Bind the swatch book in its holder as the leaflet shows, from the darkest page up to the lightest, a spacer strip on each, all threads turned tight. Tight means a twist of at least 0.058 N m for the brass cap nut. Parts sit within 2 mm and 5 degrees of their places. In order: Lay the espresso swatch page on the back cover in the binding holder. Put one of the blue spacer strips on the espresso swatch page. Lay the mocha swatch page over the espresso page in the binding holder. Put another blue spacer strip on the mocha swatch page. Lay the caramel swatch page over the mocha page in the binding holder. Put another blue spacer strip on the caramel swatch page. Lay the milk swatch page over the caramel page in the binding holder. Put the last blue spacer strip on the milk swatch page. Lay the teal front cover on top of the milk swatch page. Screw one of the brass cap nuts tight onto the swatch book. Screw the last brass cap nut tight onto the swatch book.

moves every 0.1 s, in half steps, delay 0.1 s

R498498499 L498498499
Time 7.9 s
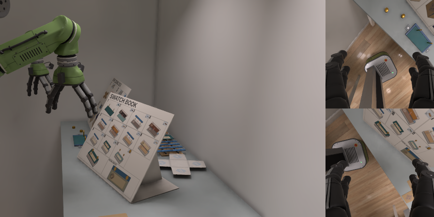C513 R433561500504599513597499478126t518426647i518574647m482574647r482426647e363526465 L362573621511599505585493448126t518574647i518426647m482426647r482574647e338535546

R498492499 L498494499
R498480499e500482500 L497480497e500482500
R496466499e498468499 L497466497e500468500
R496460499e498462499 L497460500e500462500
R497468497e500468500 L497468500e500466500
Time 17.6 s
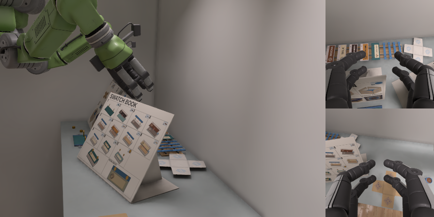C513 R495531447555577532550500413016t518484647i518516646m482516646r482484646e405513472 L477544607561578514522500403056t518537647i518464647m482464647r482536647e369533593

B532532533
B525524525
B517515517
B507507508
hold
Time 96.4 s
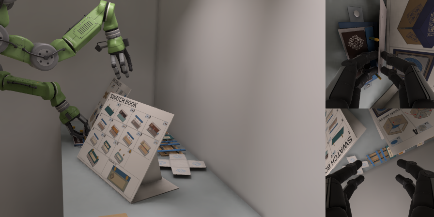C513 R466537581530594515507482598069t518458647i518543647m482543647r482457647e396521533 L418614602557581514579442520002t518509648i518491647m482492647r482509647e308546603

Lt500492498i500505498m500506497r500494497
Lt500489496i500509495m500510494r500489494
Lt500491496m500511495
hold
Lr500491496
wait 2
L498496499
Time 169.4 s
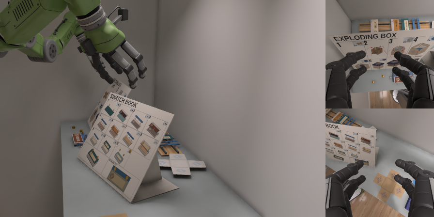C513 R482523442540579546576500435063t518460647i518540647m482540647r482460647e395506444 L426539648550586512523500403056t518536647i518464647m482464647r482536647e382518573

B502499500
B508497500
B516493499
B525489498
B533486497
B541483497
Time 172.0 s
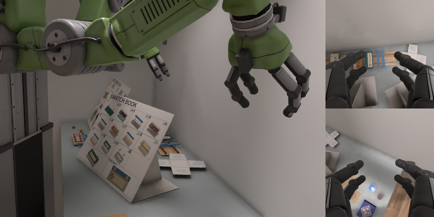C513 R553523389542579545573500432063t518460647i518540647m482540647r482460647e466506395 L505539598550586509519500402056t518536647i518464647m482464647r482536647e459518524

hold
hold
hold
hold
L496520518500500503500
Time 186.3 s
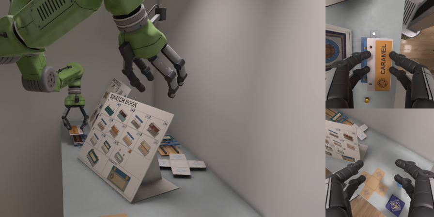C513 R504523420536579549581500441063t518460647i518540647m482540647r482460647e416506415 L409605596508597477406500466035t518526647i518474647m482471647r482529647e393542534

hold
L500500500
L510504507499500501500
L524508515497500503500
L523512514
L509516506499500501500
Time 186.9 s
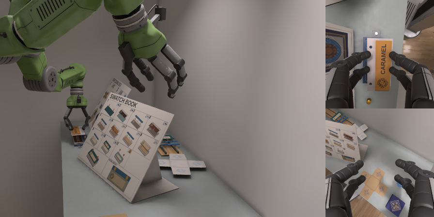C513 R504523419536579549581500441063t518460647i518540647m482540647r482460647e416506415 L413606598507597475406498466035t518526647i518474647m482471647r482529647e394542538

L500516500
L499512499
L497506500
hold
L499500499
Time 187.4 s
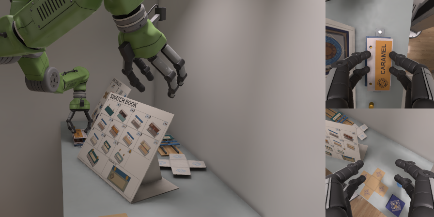C513 R504523419536579549581500441063t518460647i518540647m482540647r482460647e416506415 L413609599507597475406497466035t518526647i518474647m482471647r482529647e395543539

L499500499
hold
hold
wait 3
L497500500
L497506500
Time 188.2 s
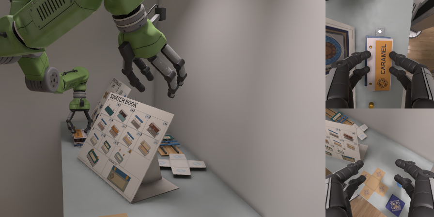C513 R504523419536579549581500441063t518460647i518540647m482540647r482460647e416506415 L413609598507597475406497466035t518526647i518474647m482471647r482529647e395543539

L497510500
L497510497
L497510497
L497510500
L499510501t500503500i500497500m500537484r500463484
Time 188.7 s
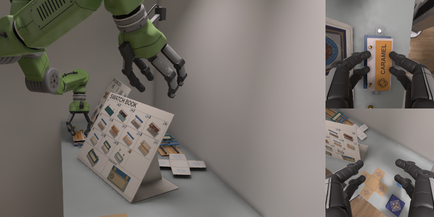C513 R504523419536579549581500441063t518460647i518540647m482540647r482460647e416506415 L413612598506597475406497466035t518526647i518474647m482471647r482529647e395543539

Lt500509500i500491500m500531487r500469487
Lt500514500i500486500m500525489r500475489
Lm500523490r500477490
Lm500521491r500479491
Lm500520492r500481492
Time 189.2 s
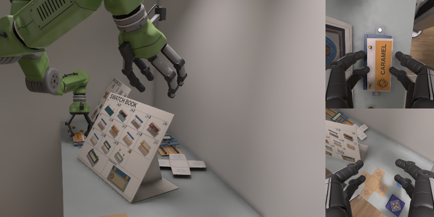C513 R504523419536579549581500441063t518460647i518540647m482540647r482460647e416506415 L413613599506597475406497466063t518540647i518461647m482470646r482529646e395544539

Lm500518493r500483493
Lm500516494r500484494
Lm500514495r500486495
Lm500513496r500488497
Lm500511497r500490497
Lm500509498r500491498
Lm500507498r500493499
Lm500505499r500495500
Lm500503499r500497500
Lm500501500r500499500
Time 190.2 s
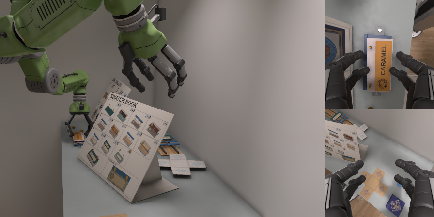C513 R504523419536579549581500441063t518460647i518540647m482540647r482460647e416506415 L413613598506597475406497466064t518540647i518460647m482470645r482530645e395544539

Lm500499500r500501500
Lm500497501r500503501
Lm500492501r500508501
Lm500491501r500509501
Lm500493501
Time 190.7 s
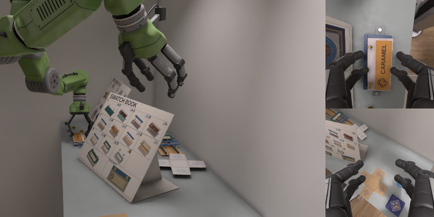C513 R504523420536579549581500441063t518460647i518540647m482540647r482460647e416506415 L413613599507597475406497466064t518540647i518460647m482467646r482533646e395544539

hold
Lr500502500
Lm500499500
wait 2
L499474499500498500500t500494500i500506500m500506500r500494500
L499448499499492499500t500489500i500511500m500512500r500489500
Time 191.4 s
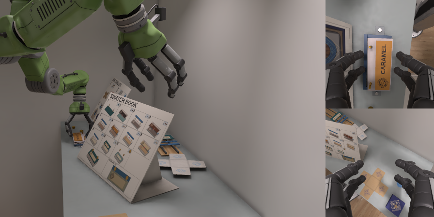C513 R504523420536579549581500441063t518460647i518540647m482540647r482460647e416506415 L413613598506597475406497465064t518540647i518460647m482460647r482540646e395544539

L506432497499480499500t500488500i500512500m500512500r500488500
L513426496496468499500t500488500i500512500m500512500r500488500
L521426493496462499500t500487500i500513500m500512500r500488500e500476494
L527428493497462497500t500489500i500512500m500512500r500488500
L533432493497462497500t500496499i500506499m500505499r500495499
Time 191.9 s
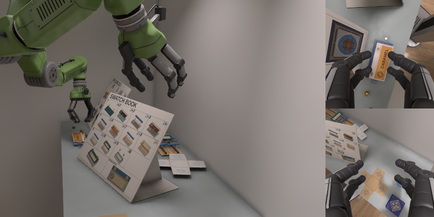C513 R504523419536579549581500441063t518460647i518540647m482540647r482460647e416506415 L417594598514596476418498443027t518521647i518478647m482478647r482523647e394538537

L537434491496462496500t500498500i500502500m500502500r500499500
L541436490496462496500t500499500i500502500m500501500r500499500
L544436493496464496500t500495499i500507499m500506499r500494499
L547438493497464497500t500498500i500502500m500502500r500499500
L551438491499462496500t500498499i500503499m500502499r500498499
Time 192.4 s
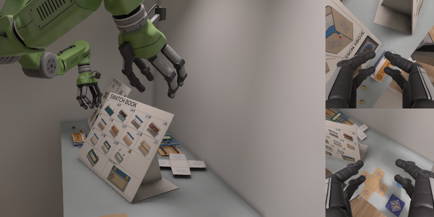C513 R504523419536579549581500441063t518460647i518540647m482540647r482460647e416506415 L428577596524595481442498419014t518515646i518485646m482484646r482516646e394529534

L555438493499462496500t500501501i500498501m500499501r500500501
L559440494499462496500
L564444496499462496500e507492504
L568444494500462497500i500499500e509498508
Re501500499 L572444496500462497500e516502516
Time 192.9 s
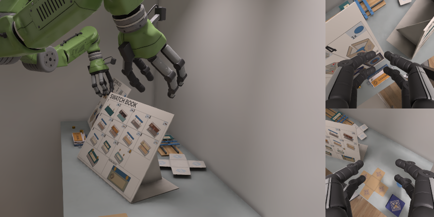C513 R504524419536579549581500441063t518460647i518540647m482540647r482460647e417506415 L447559594532594491477499403016t518516647i518484647m482484647r482516647e396523533

L578446498500462497500e520494520
L583452501500462497500e528494525
Re501500499 L592456501500464497500e540496531
L599464503500464500500e548492534
L603472507500466500500e557484534
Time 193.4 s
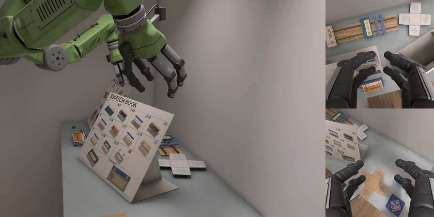C513 R504523419536579549581500441063t518460647i518540647m482540647r482460647e416506415 L469548595533594502508499400016t518516647i518484647m482484647r482516647e402522539

L605490508500468500500e562482531
L605506511501470501500
L599526514500474503500
L592546515500478503500
L579566517500486503500
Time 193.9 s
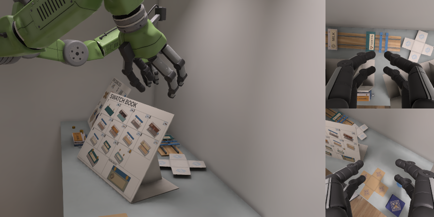C513 R504523419536579549581500441063t518460647i518540647m482540647r482460647e416506415 L497549598529595510535499406016t518516647i518484647m482484647r482516647e419517547

L565582514501494504500
L550594513500502503500
L538600513500510503500
L525604511501510501500
L518608507500510500500
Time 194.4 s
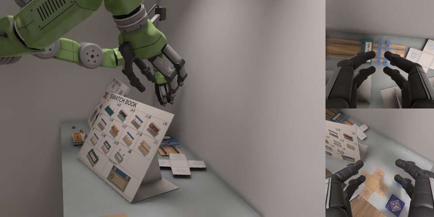C513 R504523420536579549581500441063t518460647i518540647m482540647r482460647e416506415 L513573601524597509535500406016t518516647i518484647m482484647r482516647e433519553

L510610504500508500500
L501606504500506500500
L497592503
L496570501501504499500
L494538500
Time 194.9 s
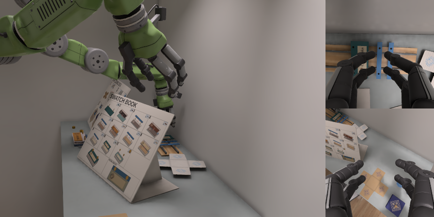C513 R504523420536579549581500441063t518460647i518540647m482540647r482460647e416506415 L516599602523597507530499405016t518516647i518484647m482484647r482516647e437524556

L493514499
L494500500
hold
hold
hold
L497516497
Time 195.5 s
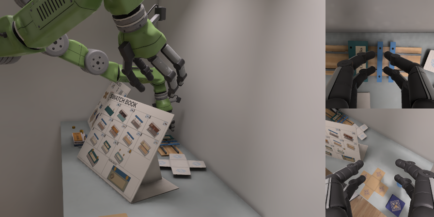C513 R504523419536579549581500441063t518460647i518540647m482540647r482460647e416506415 L515603602524597507529500404016t518516647i518484647m482484647r482516647e437525556

L496534499
L496544499
L496544499501500501500
L497534497
L499522499
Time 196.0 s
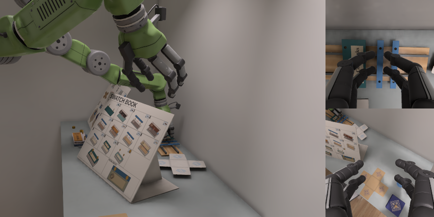C513 R504523420536579549581500441063t518460647i518540647m482540647r482460647e416506415 L515612602523597507529500404016t518516647i518484647m482484647r482516647e439526557

hold
L496500499
hold
hold
L499498499
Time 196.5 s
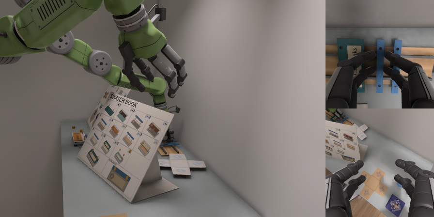C513 R504523420536579549581500441063t518460647i518540647m482540647r482460647e416506415 L515615602523597508529500404016t518516647i518484647m482484647r482516647e440526558

Lt500494500i500506500m500506500r500495500
hold
Lt500494500i500506500m500506500r500494500
Lt500494500i500506500m500501500r500499500
Lt500494499i500506499m500500499
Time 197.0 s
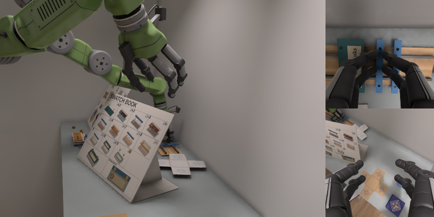C513 R504523420536579549581500441063t518460647i518540647m482540647r482460647e416506415 L515615602523597508529501404004t518509647i518489647m482487648r482513647e440526558

Li500506500r500500499
Lt500497498i500505497m500508497r500492497
Li500504497m500509497
Lm500508498
hold
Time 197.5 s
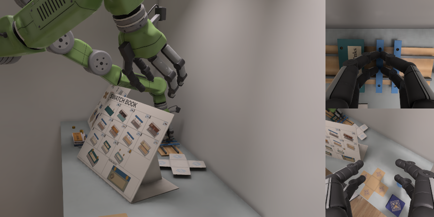C513 R504523420536579549581500441063t518460647i518540647m482540647r482460647e416506415 L515614602523597508529501404000t518506646i518493646m482490646r482510646e440526558

hold
L497496500
L497492500
L500488500
L499486499
L497484497
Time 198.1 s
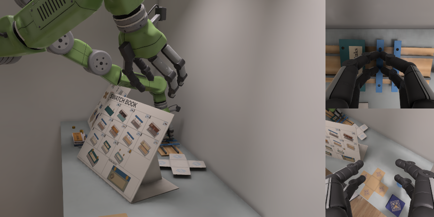C513 R504523420536579549581500441063t518460647i518540647m482540647r482460647e416506415 L515613602523597508529501404000t518506646i518493646m482491647r482510646e440526558

L497482497
L499476499500496500500e494504494
L497466500500490497500
L494436500500482497500
L492404500501474499500
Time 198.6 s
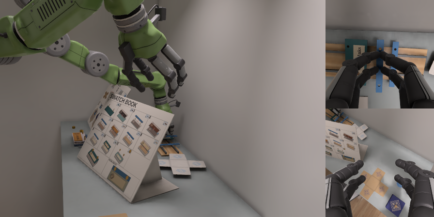C513 R504523420536579549581500441063t518460647i518540647m482540647r482460647e416506415 L515606602524597509534500406000t518506646i518493646m482491647r482510646e438527556

L487388499501470499500
L480388500500470497500
L475392503500470497500
L470394504503470497500
L465396507503468497500e483480489
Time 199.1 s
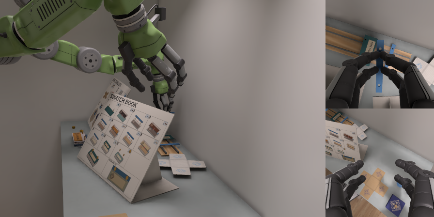C513 R504523419536579549581500441063t518460647i518540647m482540647r482460647e416506415 L510578603523596517558500419000t518506646i518493646m482491647r482510646e431523552

L456398507503468497500e484484493
L446402509503468497500
L436408507503468497500
L426418509504468499500
L417428510504468499500
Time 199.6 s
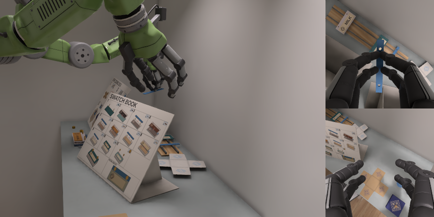C513 R504523420536579549581500441063t518460647i518540647m482540647r482460647e416506415 L497552606521594526579500439000t518506646i518493646m482491647r482510646e425519548

L405444510504468499500
L398458509504468499500i500504499
L394476507503468500500e450508476
Re503500500 L391494507501468501500e453522476
L393512506501470501500e450524470
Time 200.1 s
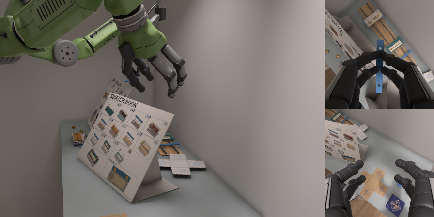C513 R504524419536579549581500441063t518460647i518540647m482540647r482460647e416506415 L471541608514593535593499464000t518506646i518493646m482491647r482510646e412518542

L394526505501472501500e448520465
Re501502499 L395542500499472501500e450524462
L400550499497472503500
L407560497497472503500
L411570496496472501500
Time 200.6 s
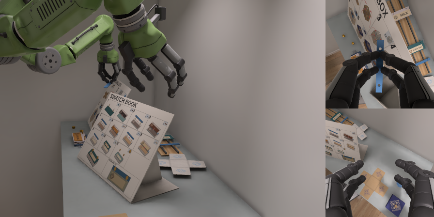C513 R504523419536579549581500441063t518460647i518540647m482540647r482460647e416506415 L444550609504593537599500489000t518506646i518493646m482491647r482510646e398524533

L418576495494472500500
L424578495494474500500
L431584493496476501500
L436588493494476500500
L443592492494476500500
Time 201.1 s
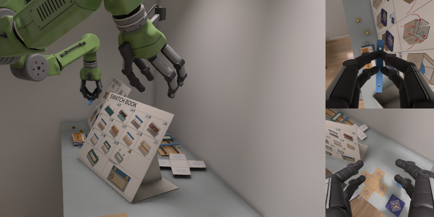C513 R504523419536579549581500441063t518460647i518540647m482540647r482460647e416506415 L421574607495595532599500516000t518506646i518493646m482491647r482510646e389531521

L450596493493476499500
L459600493493476499500
L469600494493478499500
L480586497496488499500
L490564499496498499500
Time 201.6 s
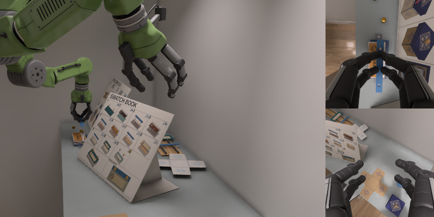C513 R504523419536579549581500441063t518460647i518540647m482540647r482460647e417506415 L412600605491597524594500534000t518506646i518493646m482491647r482510646e389536519

L496536499
L497510500
hold
hold
L499496499t500498499
L499494499
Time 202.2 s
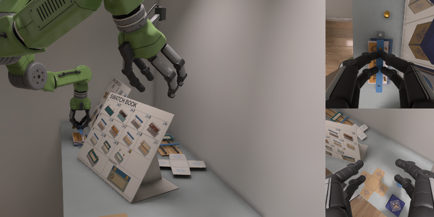C513 R504523419536579549581500441063t518460647i518540647m482540647r482460647e416506415 L411605605492597523594500534000t518506646i518493646m482491647r482510646e390537519

hold
hold
hold
L511508506500498500500
L524516510499498499500
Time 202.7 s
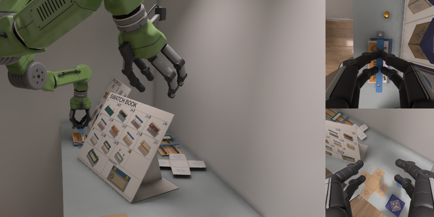C513 R504523419536579549581500441063t518460647i518540647m482540647r482460647e416506415 L412604605492597523594500534000t518506646i518493646m482491647r482510646e390537519

L521520507
L508518503
L500516500
L496512499
hold
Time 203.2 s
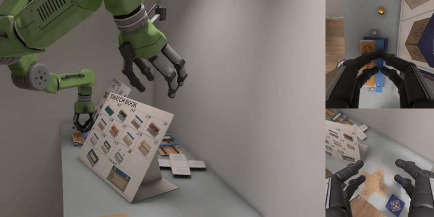C513 R504523420536579549581500441063t518460647i518540647m482540647r482460647e416506415 L416609606492597522594500535000t518506646i518493646m482491647r482510646e391538522

hold
hold
hold
L500502500
L500506500
L499510501
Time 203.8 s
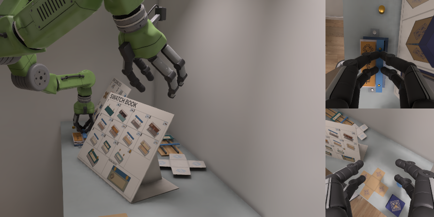C513 R504523419536579549581500441063t518460647i518540647m482540647r482460647e417506415 L416610606492597522594500535000t518506646i518493646m482491647r482510646e391538522

L497512500
L497510500t500498499i500503498m500504498r500496498
Lt500504500i500497499m500499499r500501499
Lt500510500i500491500m500493500r500507500
Lt500512501i500489501m500491501r500509501
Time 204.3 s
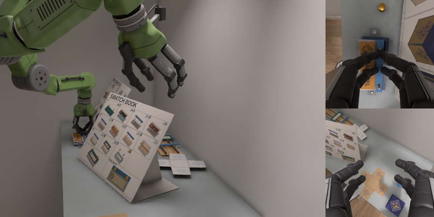C513 R504523419536579549581500441063t518460647i518540647m482540647r482460647e416506415 L415612606492597522594500535003t518510646i518490645m482489646r482511646e391539523

Lm500492501r500508501
hold
hold
Li500499500
Li500499500
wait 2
L499474499500502500500t500504500i500496500m500495500r500504500
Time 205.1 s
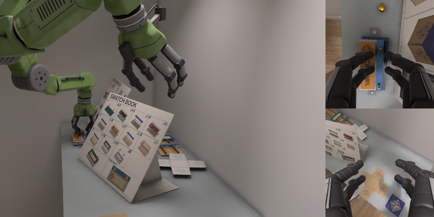C513 R504523419536579549581500441063t518460647i518540647m482540647r482460647e416506415 L415612606492597522594500535021t518519647i518481647m482481647r482519647e391539522

L497444500500506500500t500510500i500490500m500490500r500510500
L497420503503512500500t500515500i500485500m500485500r500515500
L494406506504516501500t500514500i500486500m500486500r500514500
L493400510504520501500
L492400517504520501500
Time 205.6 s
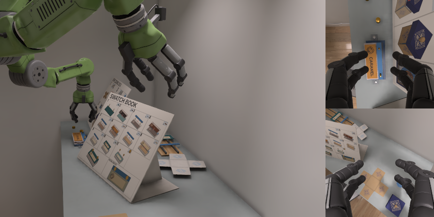C513 R504523419536579549581500441063t518460647i518540647m482540647r482460647e416506415 L415594607494596526597500525052t518534647i518467647m482467647r482534647e390535520

L486402526504520501500
L483406534501520501500e511486528
L480410542503520500500e514488540
L476412552504522501500
L473420558504520501500
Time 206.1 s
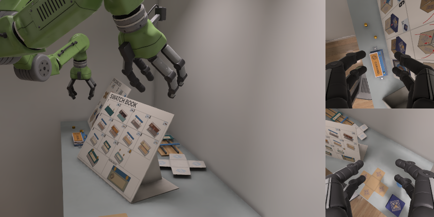C513 R504523419536579549581500441063t518460647i518540647m482540647r482460647e417506415 L411568616499595530600499506056t518537647i518464647m482464647r482536647e392531525

L472422562504520501500
L472422562506520500500
L473422558504520499500
L478430545503518500500
L485444530503512500500
